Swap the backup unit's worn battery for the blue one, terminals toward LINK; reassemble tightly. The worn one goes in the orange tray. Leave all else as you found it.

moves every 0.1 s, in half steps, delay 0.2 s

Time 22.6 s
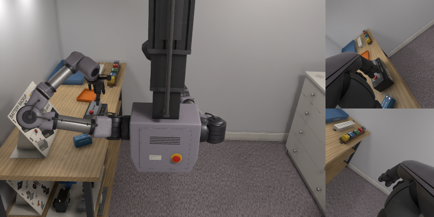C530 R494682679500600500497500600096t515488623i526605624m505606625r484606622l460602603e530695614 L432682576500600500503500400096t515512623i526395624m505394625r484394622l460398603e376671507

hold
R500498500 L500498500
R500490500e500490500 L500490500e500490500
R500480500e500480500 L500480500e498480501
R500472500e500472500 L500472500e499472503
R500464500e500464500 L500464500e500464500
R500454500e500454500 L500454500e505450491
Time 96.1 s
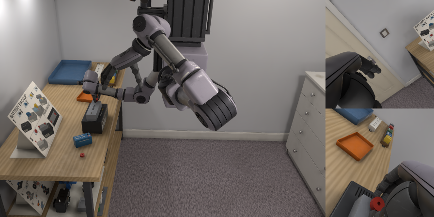C530 R402741681500600500505500600021t515528624i522563625m505563625r489540566l473538559e480707639 L474618483500600500600500503096t515512623i526395624m505394625r484394622l460398603e543607427

R502498504501390502500t503530487i499483494m500486494r500500497
R502498504499390503500t503530487r500500497l500500498
R502498504498388501500r500500497l500500498
R502498504498390501500i499484494m500487494r500501497l500500498
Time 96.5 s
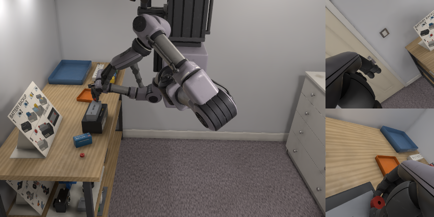C530 R402741681501600501438500578016t516531623i522562624m505562624r489540562l473538556e497709650 L474618483500600500600500503096t515512623i526395624m505394625r484394622l460398603e543607427

R502500504498388501500t502528489i499485495m500488495r500501497l500501498
R502500504498388501500t501526490i499486495m500489495l500501498
R502500504498388501500t501525490i499487495r500501498l500501498
R500500504497388499500t501523492i499487496m500490496l500501498
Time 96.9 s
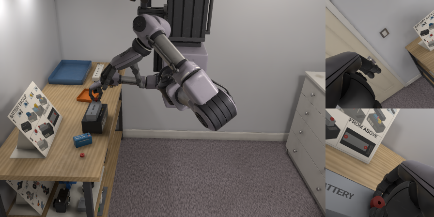C530 R402741681501600501401501510016t516531623i522562625m505562624r488541558l473538554e507699671 L474618483500600500600500503096t515512623i526395624m505394625r484394622l460398603e543607427

R500500504497390499500t501522492i499488496r500501499
R500500504497388499500r500501499l500501499
R500500504498390501500
R499500503497388499500
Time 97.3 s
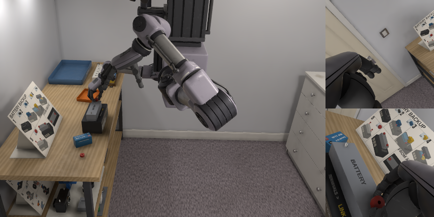C530 R402741681501600501423501436016t516532623i522563625m505562624r488542556l472539551e497689679 L474618483500600500600500503096t515512623i526395624m505394625r484394622l460398603e543607427

R499500503499390498500t500520493i499488496m500490496
R498500501499406498500t500508498i500494499m500495499
R499498498501426497500t500499500i500499500m500499500
R499498498501474497500t500499500i500500499m500500499
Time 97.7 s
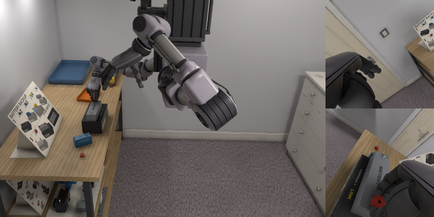C530 R402741681499600500491500400016t516533623i522564625m505563624r488543555l472540551e471685669 L474618483500600500600500503096t515512623i526395624m505394625r484394622l460398603e543607427

R500500500501524497500t500499500i500500499
R502502504502568499500i500501500m500501500
R501500502502596499500t500498500i500502500m500502500
R503500501500610500500t500494500i501505500m500506500r500499502l500499502
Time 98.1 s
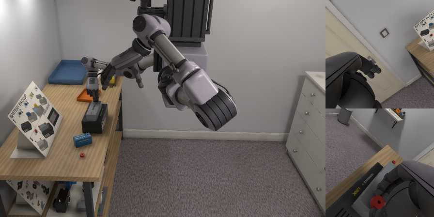C530 R402741681500600500513500401020t516530624i522565625m505565624r488543555l472540551e462681664 L474618483500600500600500503096t515512623i526395624m505394625r484394622l460398603e543607427

R502498499498612501500t499493500i501505500m500507500r500499505l500499504
R501498497497614503500t499495501i500505500m500504501r500499506l501498505
R500498496497614503500i500501500r500499505l500498505
R501500493497612503500i500499500r500499505l500499504
